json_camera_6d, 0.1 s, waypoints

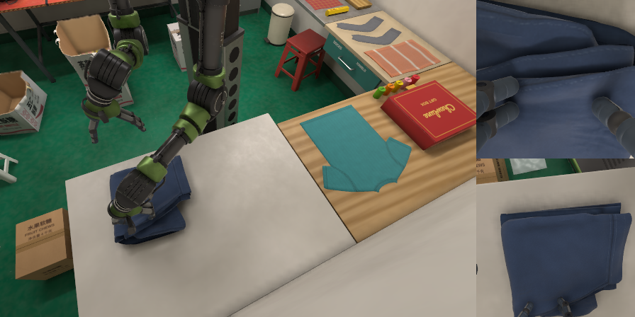R -390 -85 728, -5 50 86, 91 -33 25, 126, tips 0 -75 146, 12 74 146, -12 74 146. L -348 207 776, -5 49 87, -93 30 -23, 60, tips 0 39 145, 12 -38 147, -12 -38 147. Base. Camera 865, 5 -50 -87
{"right": {"position": [-0.390, -0.085, 0.728], "rotation": [-0.412, -0.799, 0.438, 0.910, -0.335, 0.247], "gripper": 0.126, "thumb": [0.000, -0.075, 0.146], "index": [0.012, 0.074, 0.146], "middle": [-0.012, 0.074, 0.146]}, "left": {"position": [-0.348, 0.207, 0.776], "rotation": [0.370, 0.817, -0.442, -0.927, 0.298, -0.227], "gripper": 0.060, "thumb": [0.000, 0.039, 0.145], "index": [0.012, -0.038, 0.147], "middle": [-0.012, -0.038, 0.147]}, "base": [0.000, 0.000, 0.000]}

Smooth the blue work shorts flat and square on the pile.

{"right": {"position": [-0.390, -0.084, 0.728], "rotation": [-0.412, -0.799, 0.437, 0.910, -0.334, 0.247], "gripper": 0.126, "thumb": [0.000, -0.075, 0.146], "index": [0.012, 0.073, 0.147], "middle": [-0.012, 0.074, 0.147]}, "left": {"position": [-0.349, 0.214, 0.787], "rotation": [0.370, 0.818, -0.441, -0.927, 0.296, -0.228], "gripper": 0.060, "thumb": [0.000, 0.038, 0.146], "index": [0.012, -0.038, 0.147], "middle": [-0.012, -0.038, 0.147]}, "base": [-0.001, 0.000, 0.000]}
